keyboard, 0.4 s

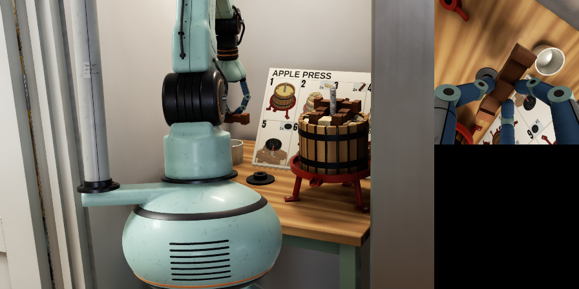R 7 514 1962, -1 100 1, 50 0 87, 26, tips 0 -25 146, 17 11 145, -16 11 145. Base. Camera 1423, -2 30 95, 100 6 0

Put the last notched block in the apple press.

> d58 r63 s63 q1 x15
